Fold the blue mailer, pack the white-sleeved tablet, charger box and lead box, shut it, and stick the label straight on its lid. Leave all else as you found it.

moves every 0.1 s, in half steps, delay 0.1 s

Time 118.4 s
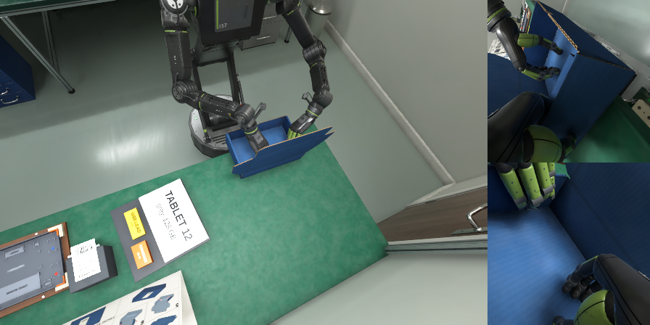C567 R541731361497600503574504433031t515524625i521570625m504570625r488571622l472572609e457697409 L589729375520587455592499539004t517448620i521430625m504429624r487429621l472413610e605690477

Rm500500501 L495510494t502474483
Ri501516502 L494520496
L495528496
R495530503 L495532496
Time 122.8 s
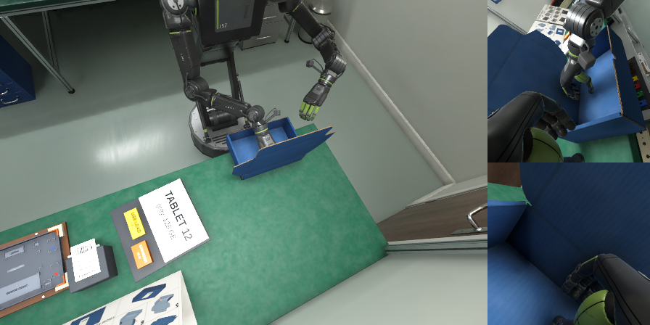C567 R556730348516595472548468419030t515524624i521570626m504569625r488571622l472572609e468701416 L591700394505595470567519572031t515476624i521430625m504430625r488429622l472427610e615683493

R512506458e526472476 L505496502505488509500
R510506459 L507494501502488508500
R512506458m500502500 L506494504502488508500
R512506458t499497501e528458472 L506494504505488509500
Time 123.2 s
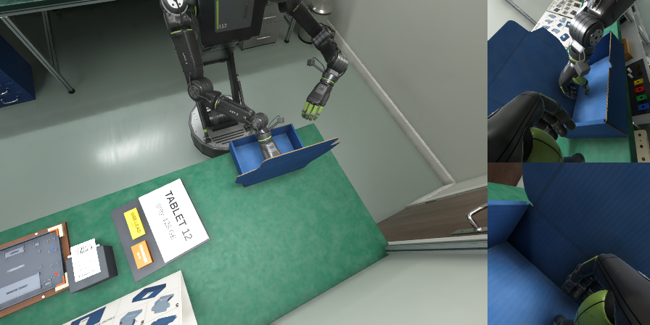C567 R560730339516595472548467419029t515525624i521570626m504568625r488571622l472572609e474695412 L593699394501596473558521578031t515476624i521430625m504430625r488429622l472427610e615683494

R511508456m500503500e527452469 L505496502505488509500
R510508454t500496501e534448474 L505496502503488510500
R510508457e542446481 L505494502503490510500
R499500476t500495501m499504501e515468481 L505494502504492507500
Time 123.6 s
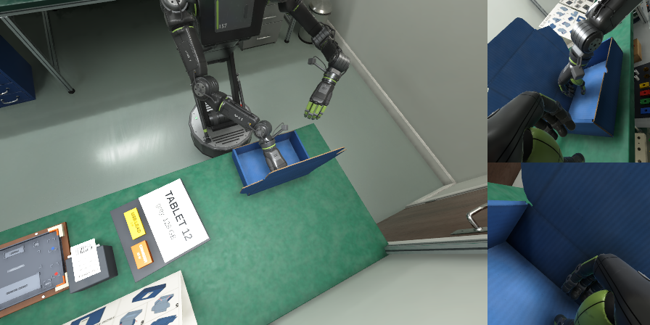C567 R564730330516595472549467419029t514526624i521570626m504569625r488571622l472572609e480685406 L595699395496597475549523584031t515476624i521430625m504430625r488429622l472427610e616683495

R487484514e469508487
R476468541500502500500t500494501e443530493
R474452554t500499500m500499500
R474444556t501502500
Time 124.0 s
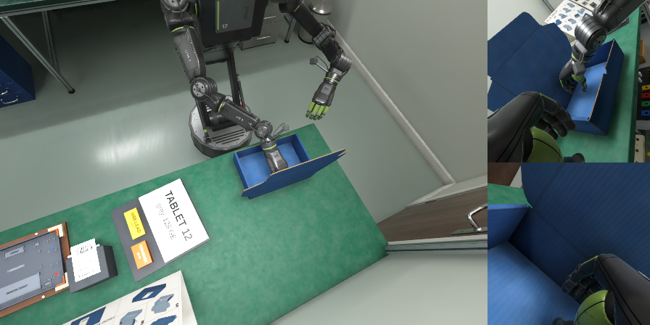C567 R563727331516595472548467418035t514521625i521570626m503572626r488571622l472572609e476685403 L596698395494597477545523586031t515476624i521430625m504430625r488429622l472427610e616683496

R478440554
R477438552
R477436552
R477436552m500499500
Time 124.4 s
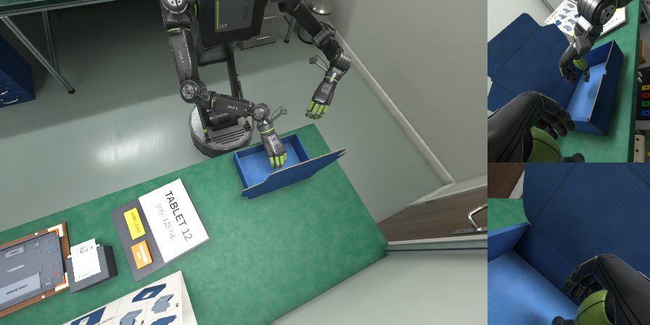C567 R558714343516594471548467419033t515523625i521570626m504571626r488571622l472572609e466689403 L596698395494597477545524586031t515476624i521430625m504430625r488429622l472427610e616683496

R482458536
R492482515
hold
hold
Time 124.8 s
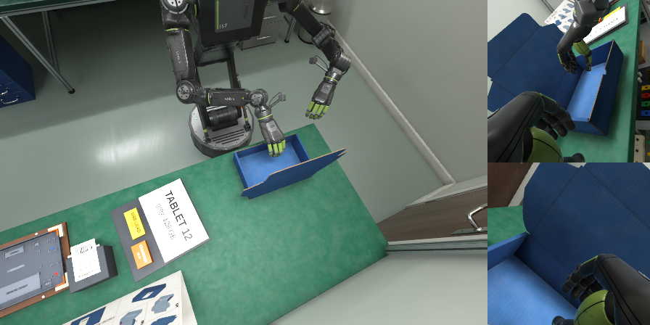C567 R555705350516594471548467418032t515523625i521570626m504570626r488571622l472572609e463689402 L595698395494597477545523586031t515476624i521430625m504430625r488429622l472427610e616683496

hold
hold
R495496503
R493496504 L497496504
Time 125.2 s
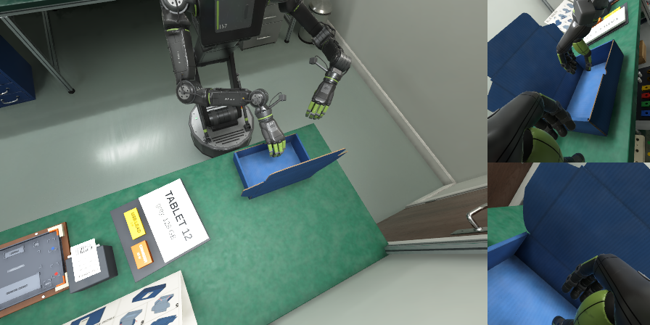C567 R555705350516595472548468418032t515523625i521570626m504570626r488571622l472572609e463689402 L595698395494597477545524586031t515476624i521430625m504430625r488429622l472427610e616683496

R495496503
L497498504
L496498502
hold
R496498500t500499500i500501500m500502500r500501500l500502500 Lt500498500i500501500m500502500r500503500l500502500
R472486498499496498500t500488500i500511500m500512500r500512500l500510500e470496490 L495490496498488501500t500488500i500511500m500512500r500512500l500511500
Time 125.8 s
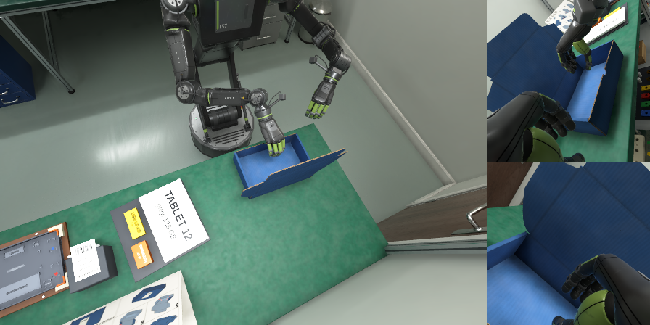C567 R555705350516595472548468418032t515523625i521570626m504570626r488571622l472572609e463689402 L595698396494597477545524586031t515476624i521430625m504430625r488429622l472427610e616683496

R442472496495492496500e435498486 L495482487499472503500r500512500l500512500
R425464493492488493500l500508500e416498489 L494476483499466503500t500490500i500511500m500507500r500506500
R422464492492488493500l500504500 L493476481499464503500i500505500m500504500r500504500l501505499
R424464492493488495500 L495476482499464503500t500499499i500500499m500501500
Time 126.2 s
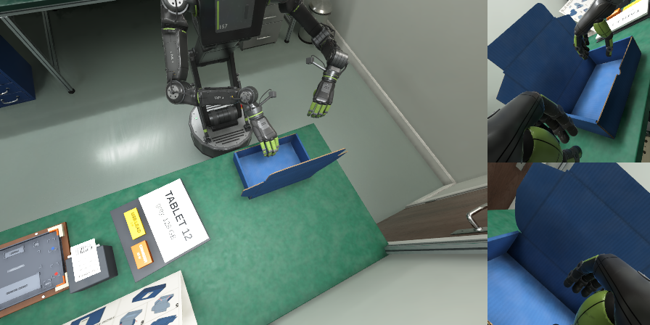C567 R545700349520593469551463422053t515513625i521581626m504581626r488582622l472582609e450689400 L595695393496597475530525592009t515465625i521440625m504441625r487441622l472439610e615683495

R424464492495488494500i500501500 L497476481499464503500t501491497i500504499m500504499
R424464492494488492500 L497476481499464503500t500498499i500501500m500501499
R421464491492488493500 L495476480499464503500t501492498i500505499m500503499
R422464492493488495500 L495478480498464501500t501487495i499507497m501504498
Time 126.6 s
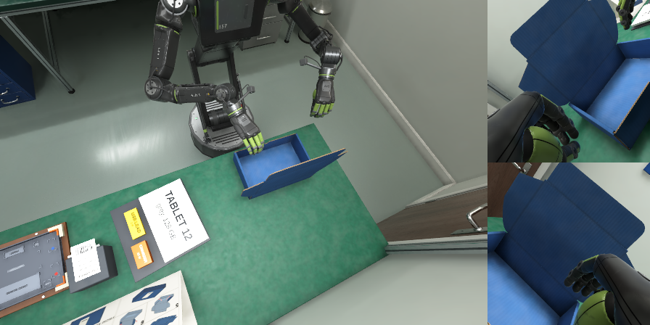C567 R528692347528590466556456430056t515511625i521582626m504582626r488582622l472584609e431686400 L595690388501597474503526597000t515459623i521444625m504444625r487443622l473441609e613685489

R424464492493490495500 L495476482498464501500t502485494i499508497
R447474493495492496500 L496482488501474502500t500507502i500498501m500498501
R479488497
L501498502500498500500t500508503
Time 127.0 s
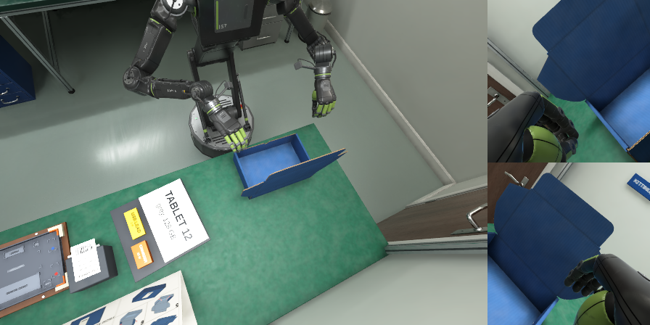C567 R513685345534587464559450437056t515511625i521582626m504582626r488582622l472584609e414680403 L594686384506597475478526594000t515455622i521445624m504446624r487443622l473441609e609686480

hold
R502498504
hold
hold
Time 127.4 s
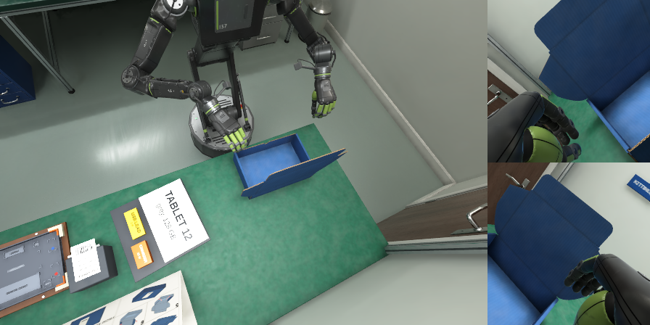C567 R513685345534587464560450437056t515511625i521582626m504582626r488582622l472584609e414680403 L594686384506597475477526594004t515463624i521444625m504444625r487443622l473441609e609686480

R499500503 L501500502
hold
hold
L499498503
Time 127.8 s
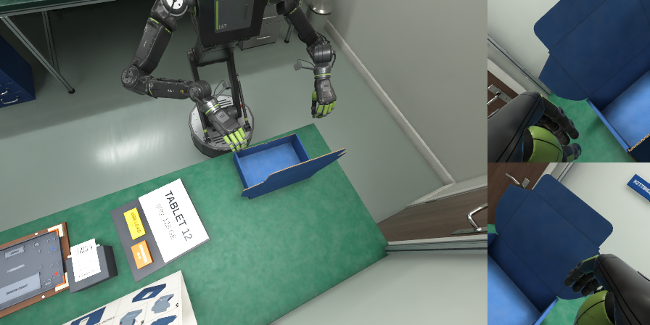C567 R513685345534587464560450437056t515511625i521582626m504582626r488582622l472584609e414680403 L594686384506597475477526594004t515463625i521444625m504444625r487443622l473441609e609687480

B501494496
B502481488
B503467479
B504458473
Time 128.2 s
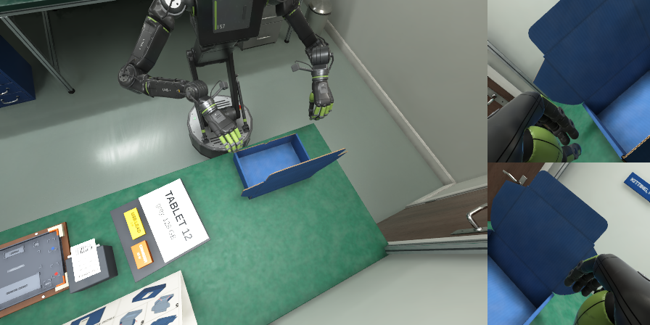C567 R507685343533587463559450436056t515511625i521582626m504582626r488582622l472584609e409680403 L589687380505597474479526594004t515463625i521444625m504444625r487443622l473441609e606687477

B504455472
B503459475
B502471482
B501487492
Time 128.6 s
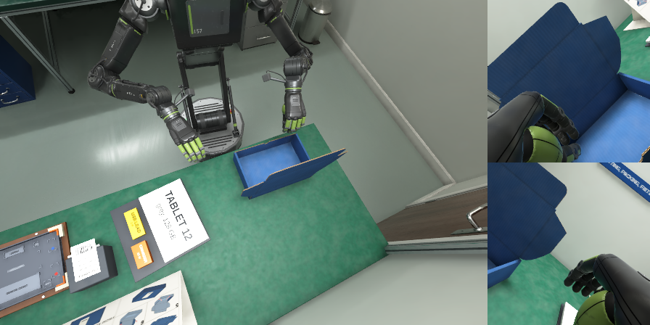C567 R474686333531587461552450431056t515511625i521582626m504582626r488582622l472584609e385680402 L559686363504597475488526596004t515463625i521444625m504444625r487443622l473441609e587687459

B503494498
B508490498
B514479494
B519468491
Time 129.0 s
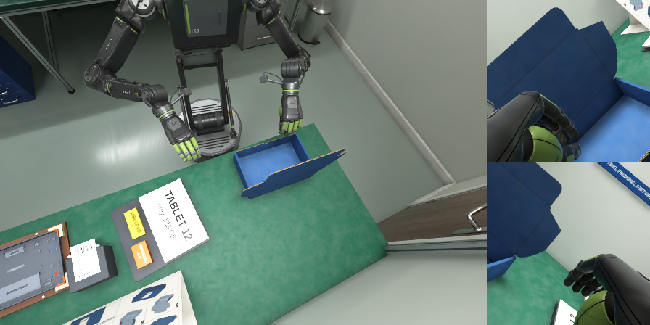C567 R473684331529587460552450431056t515511625i521582626m504582626r488582622l472584609e380680400 L558687361502596474488526596004t515463625i521444625m504444625r487443622l473441609e582687455

B523458490
B527452488
B530448487
B532446486
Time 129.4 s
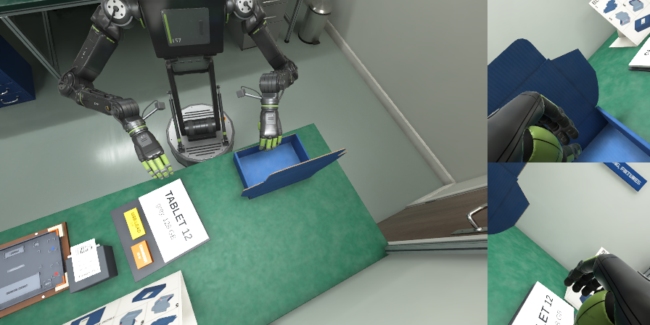C567 R449686314528587459549450428056t515511625i521582626m504582626r488582622l472584609e363680389 L535686341502597474492526596004t515463625i521444625m504444625r487443622l473441609e567687436

B532445486
B532445486
B530447487
B528451487
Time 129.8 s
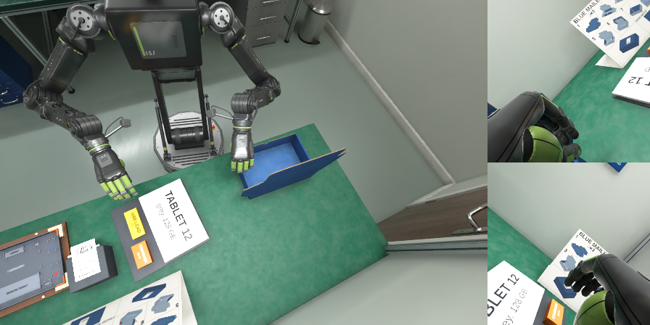C567 R423685295527587458546450427056t515511625i521582626m504582626r488582622l472584609e339680374 L510686318501597474496526597004t515463625i521444625m504444625r487443622l473441609e546687412

B525458489
B520466491
B515474493
B510483496
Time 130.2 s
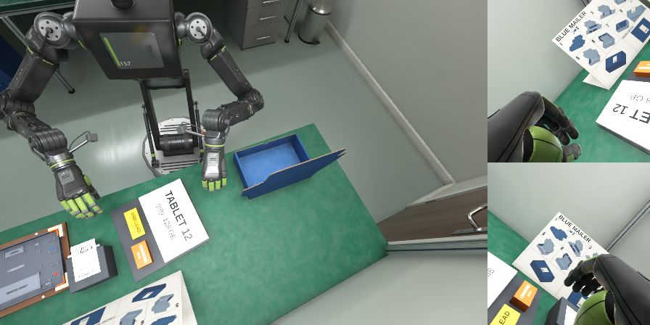C567 R402686282525587457544450425056t515511625i521582626m504582626r488582622l472584609e320680362 L490687302500597474499526597004t515463625i521444625m504444625r487443622l473441609e528687394

B505493499
hold
hold
hold
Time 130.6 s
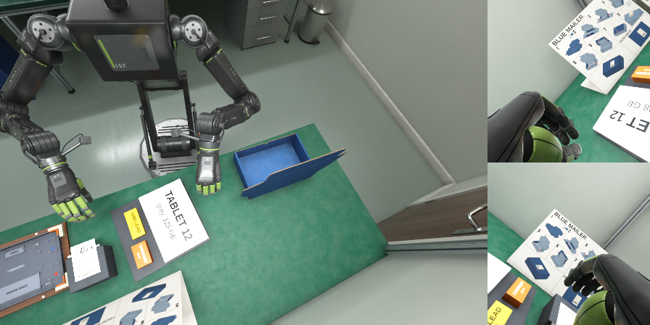C567 R399685280525587457544450425056t515511625i521582626m504582626r488582622l472584609e316680360 L488686300500597474499526597004t515463625i521444625m504444625r487443622l473441609e524687390

hold
hold
hold
hold
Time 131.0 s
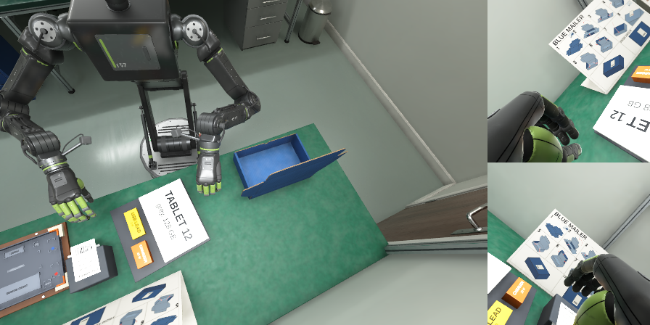C567 R399685280525587457544450425056t515511625i521582626m504582626r488582622l472584609e316680360 L487686300500597474500526597004t515463625i521444625m504444625r487443622l473441609e524687390

hold
hold
hold
R499508503e502510499 L498508501e499510498
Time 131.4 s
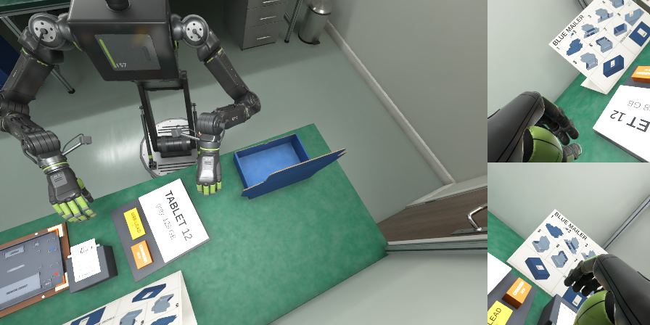C567 R399685280525587457544450425056t515511625i521582626m504582626r488582622l472584609e316680360 L487686300500597474500526597004t515463625i521444625m504444625r487443622l473441609e524687390

R499524503e502526499 L499524503e499526498
R501538502e502540499 L499538503e500540500
R501542502e502544499 L501542502e500544500
R501540502e502542499 L501540502e499542498
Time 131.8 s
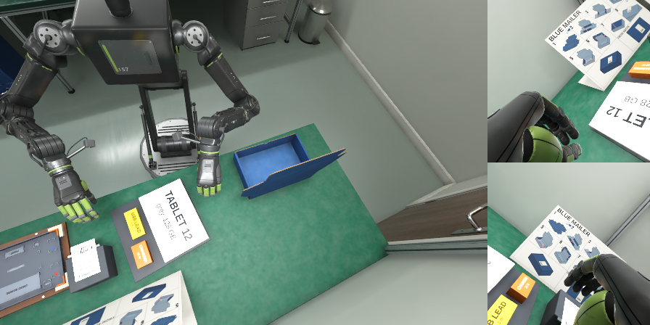C567 R399692280525587457544450425056t515511625i521582626m504582626r488582622l472584609e316685360 L487693300500597474500526597004t515463625i521444625m504444625r487443622l473441609e524692390

R499530503e501536497 L501530502e498536496
R498514501e501520497 L499514503e500520496
hold
hold
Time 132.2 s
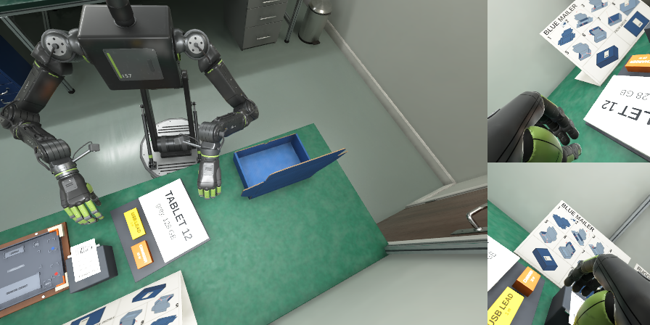C567 R399698280525587457544450425056t515511625i521582626m504582626r488582622l472584609e316693360 L487699300500597474500526597004t515463625i521444625m504444625r487443622l473441609e524699390

hold
hold
R527508536494500496500 L495508464
R553516569490500494500 L488516428
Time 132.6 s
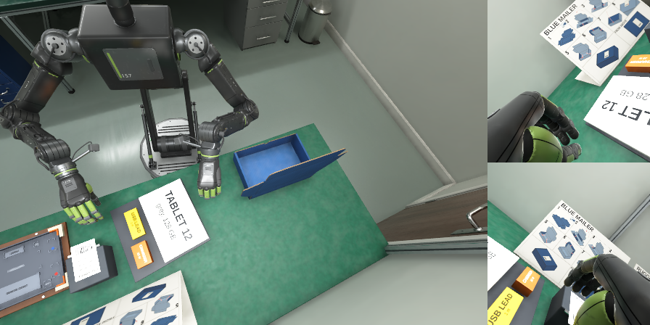C567 R400698281525586456543450425056t515511625i521582626m504582626r488582622l472584609e316692360 L487699299500597474499526597004t515463625i521444625m504444625r487443622l473441609e524699390

R562518578487500493500 L484520416
R561516577487500491500 L485520418
R562518578487500491500 L485518418
R562518578487498493500 L485518418
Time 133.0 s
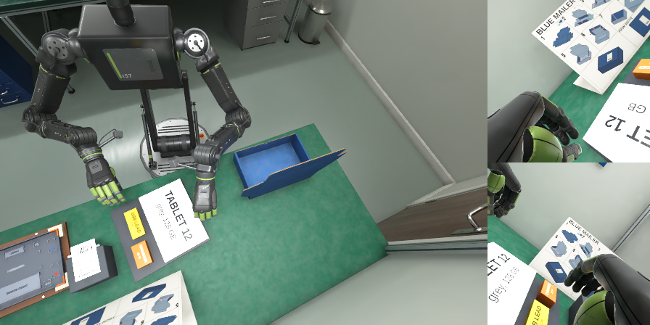C567 R414702297530580448540440431056t515511625i521582626m504582626r488582622l472584609e322705366 L484704280500597475500525597004t515463625i521444625m504444625r487443622l473441609e515698379

R562518578487498493500 L485518418
R559520576487500493500e548554554 L484520421
R552528563484500490500e542548564 L486528429
R544540543481500489500e532542576 L489538443
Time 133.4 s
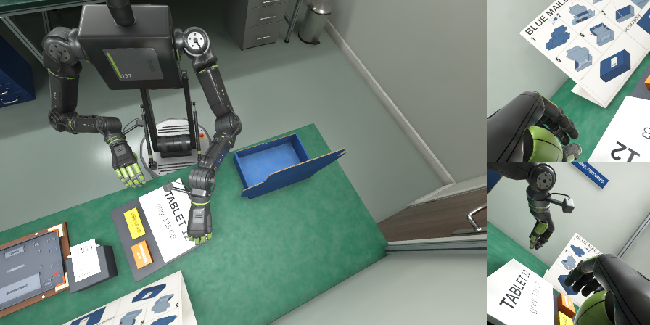C567 R427707313535573441537431437056t515511625i521582626m504582626r488582622l472584610e333718377 L482709262500597475500525597004t515463625i521444625m504444625r487443622l473441609e505693368

R531560518477500485500e527538589 L492558466
R517570498474500484500e528532596 L496568488
R508552498 L500548500
R503518501495500498500 L500512500
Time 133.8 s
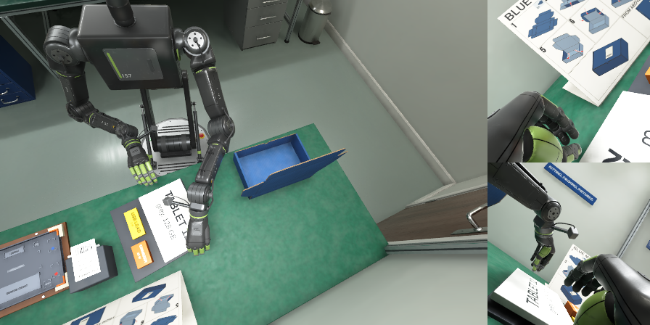C567 R433720316541559430529419449056t515511625i521582626m504582626r488583622l472584610e340727397 L481722256500597475500525597004t515463625i521444625m504444625r487443622l473441609e498693364

R499500498497500499500
hold
R498498501
hold
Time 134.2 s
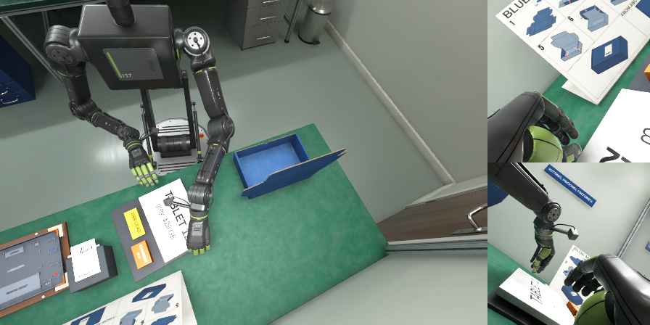C567 R433721316542557429529418450056t515511625i521582626m504582626r488583622l472584610e341728400 L481723255500597474500526597004t515463625i521444625m504444625r487443622l473441609e498694365

hold
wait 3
L500512500
L499526498
R500498500 L498526501
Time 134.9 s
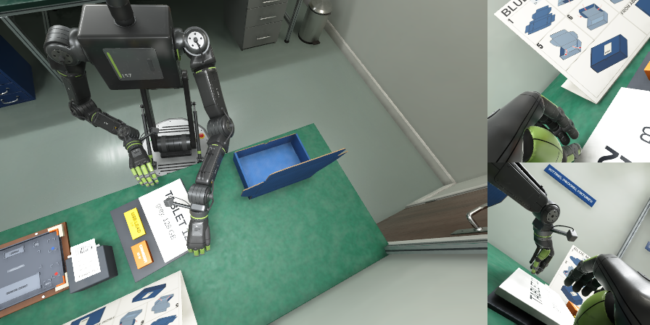C567 R433721316542557429529418450056t515511625i521582626m504582626r488583622l472584610e341728400 L481725255500597474500526597004t515463625i521444625m504444625r487443622l473441609e498694365

L499516503
R501498497 L501522502
L500528500
R501500497 L500532500t500504501
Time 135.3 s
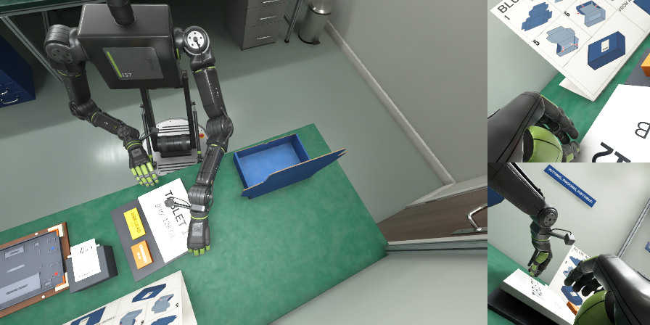C567 R433720315542557429529418451056t515511625i521582626m504582626r488583622l472584610e341728399 L480727255500596473500527596001t515460624i521444625m504444625r487443622l473441609e497695365

L501530502t501505501
Lt501507502
L499520503t501510503
Lt501511503
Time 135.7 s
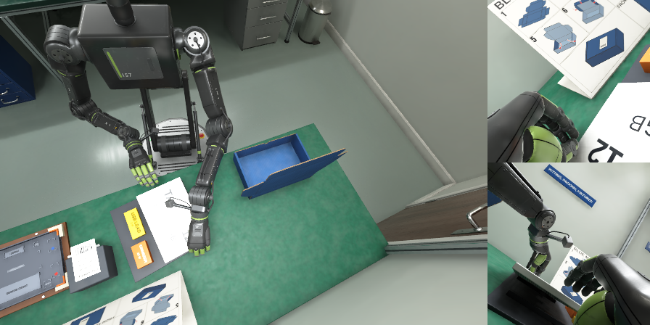C567 R433720315542557429529418451056t515511625i521582626m504582626r488583622l472584610e341728399 L481729255500596473500527596000t515456622i521444625m504444625r487443622l473441609e496696365

Lt501513504
Lt501514504
Lt501515504
R500500496 Lt501516504
Lt502517504
R500500496
Lt502518504
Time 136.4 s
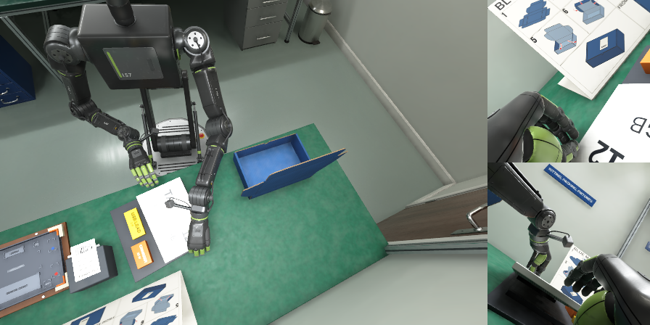C567 R433721315542557429529418451056t515511625i521582626m504582626r488583622l472584610e341728399 L480729255500596473500527596000t515458623i521444625m504444625r487443622l473441609e496695365

Lt502519504
Lt502520505
R505498493 Lt502520505
R512500480 Lt502521505
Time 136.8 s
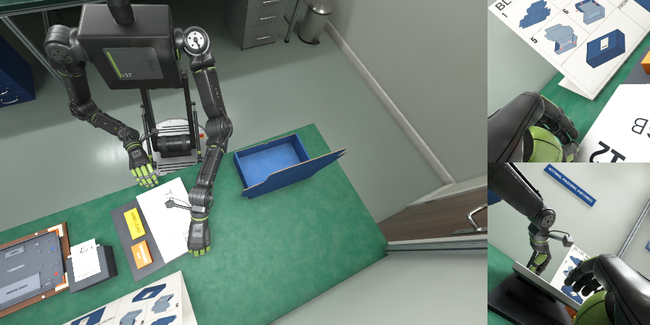C567 R434721314542557429529418451056t515511625i521582626m504582626r488583622l472584610e341728399 L481729254500596472500528596001t515459623i521444625m504444625r487443622l473441609e496695365

R518502469
R519502466 Lt502522504
R519500468
R519500468 Lt503523503
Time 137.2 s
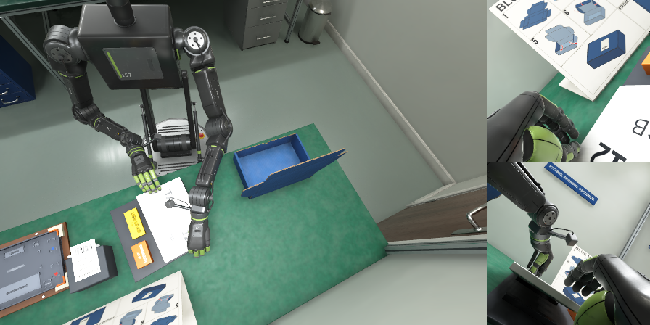C567 R437721308542557429529418450056t515511625i521582626m504582626r488583622l472584610e346728394 L481728254500596472500528596001t515460624i521444625m504444625r487443622l473441609e496695365

R519500468
R519500466 Lt503524503
R514500475
Re502496486 Lt503524503
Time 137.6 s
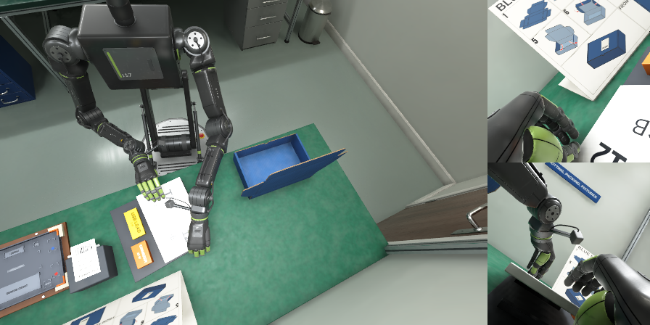C567 R442721300542557429529418450056t515511625i521582626m504582626r488583622l472584610e351728388 L481728254500596472500528596002t515461624i521444625m504444625r487443622l473441609e496695365

Lt502524503
R498498501 Lt502525504
L498524510
hold
hold
R499498503
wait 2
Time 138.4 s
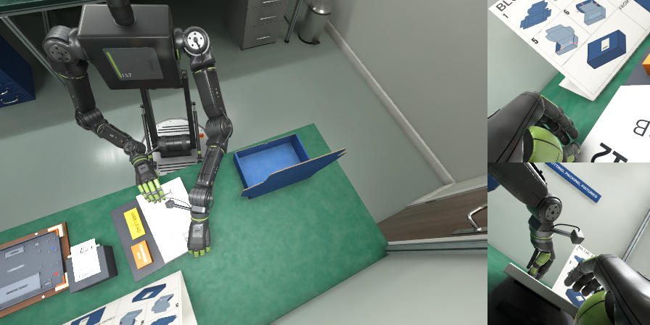C567 R442721300542557429529418450056t515511625i521582626m504582626r488583622l472584610e351727386 L481728254500596472500528596003t515461624i521444625m504444625r487443622l473441609e496695365

hold
Rt500504500i500495500m500495500r500495500l500496500
hold
Ri500495500m500494500r500495500
Rt500504500i500494500m500494500r500495500l500497500
Rt500504500i500494500m500494500r500495500l500496500
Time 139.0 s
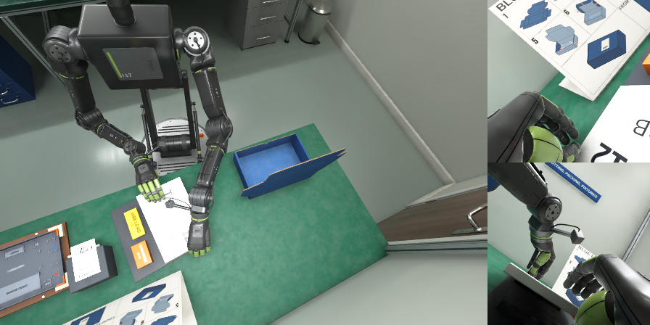C567 R442721300542557429529418450048t515515625i521577626m504577626r488578622l473580610e351727386 L481728254500596472500528596003t515461624i521444625m504444625r487443622l473441609e496695365

Rt500504500i500494500m500494500r500495500
Rt500505500i500494500m500494500r500495500l500497500
Rt500505500i500494500m500494500r500495500l500496500
Rt500506500i500494500m500494500r500495500
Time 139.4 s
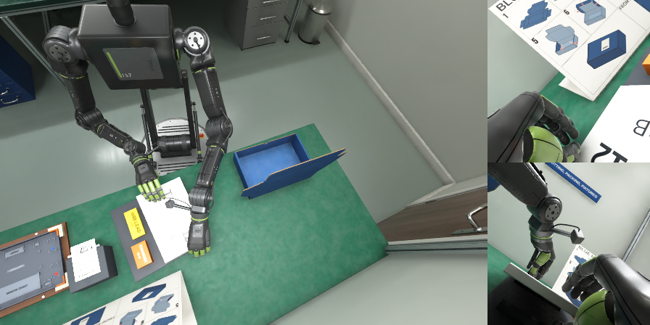C567 R442721300542557429529418450036t515519625i521570626m504569626r488572622l473577610e351727386 L481728254500596472500528596003t515461624i521444625m504444625r487443622l473441609e496695365

Rt499506500i500494500m500494500r500495500l500496500
Rt499506500i500494500m500494500r500495500l500496500
Rt500507500i500493500m500494500r500495500l500496500
Rt500506499i500493499m500494499r500495500l500495500
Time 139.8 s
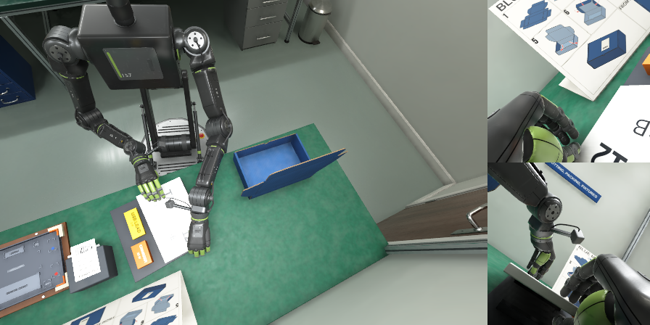C567 R442721300542557429529418450021t515526625i521562626m504562626r488565622l473572610e351727386 L481728254500596472500528596003t515461624i521444625m504444625r487443622l473441609e496695365

Rt500502499i500493499m500499499r500495500l500495500
Rt501510497i499494498m501497498r500490500l500486500
Rt502526491i499487495m501493497
Rt505538482i498479490m501489495
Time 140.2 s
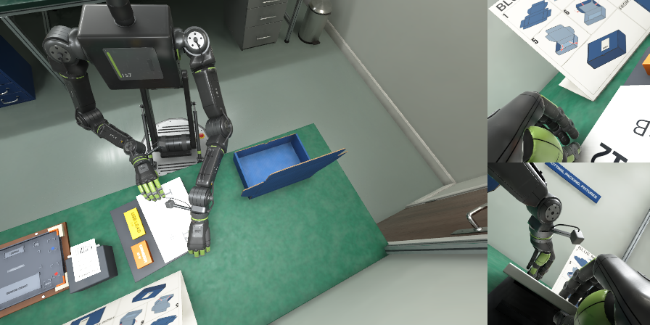C567 R442721300542557429529418451014t515530624i521558626m504559625r488558622l472564610e351727387 L481728254500596472500528596003t515461624i521444625m504444625r487443622l473441609e496695365

Rt505538480i499477488m500487494r501492496
Rt504536482r501490495
hold
Rt505535482r501491496
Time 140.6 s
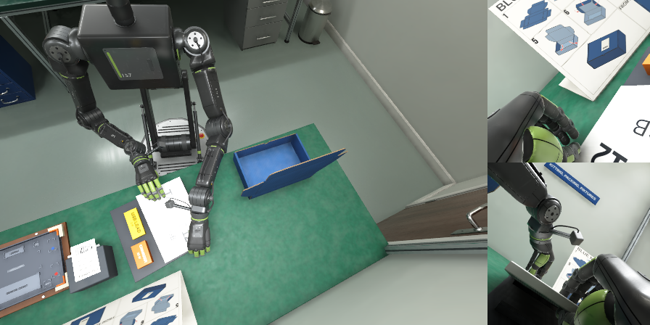C567 R442721300542556428528417452008t515535623i521557625m503559625r487557622l473555610e352728388 L481728254500596472500528596003t515461624i521444625m504444625r487443622l473441609e496695365

hold
hold
hold
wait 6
Rt505534483r502490496 L498512510
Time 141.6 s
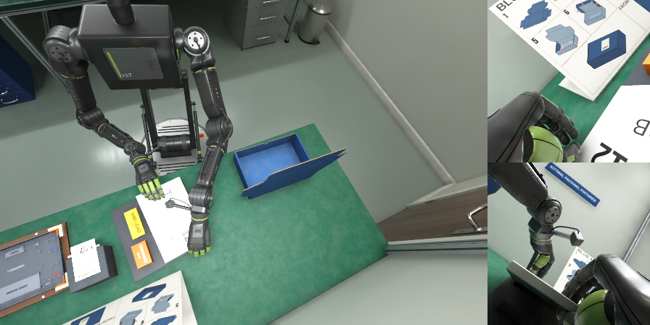C567 R442721300543555428529416453008t515535623i520557625m503559625r487556622l473555610e352728388 L481728254500596472500528596003t515461624i521444625m504444625r487443622l473441609e496695365

L498490510t502524503
L499470507
L498454505t501515501
L499454503t499499500
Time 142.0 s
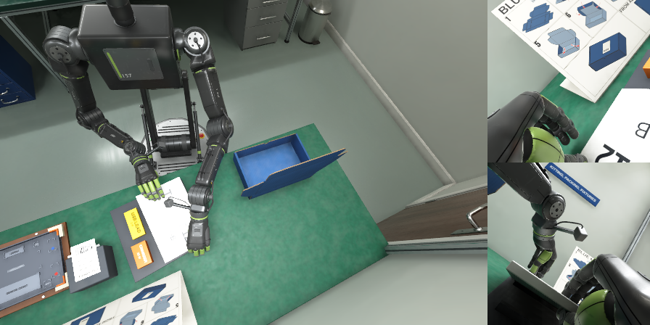C567 R442721300543555428529416453008t514535623i520557625m503559625r487556622l473555610e352728388 L481724255500597474500526597023t517482627i521444625m504444625r487443622l473441609e497695365

L499476503t498484498
Lt498481498
Lt499485498
hold
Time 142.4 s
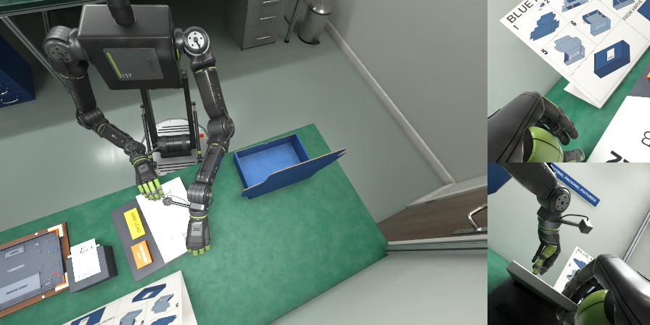C567 R442721300543555428529416453008t514535623i520557625m503559625r487556622l473555610e352728388 L481720255500597474500526597009t515468625i521444625m504444625r487443622l473441609e498693364

R499498503 L510490520500498500500
R499492503 L525478550500496500500
R500488500 L537472573500496500500
R500486500506502504500 L541470580500496500500e563518553
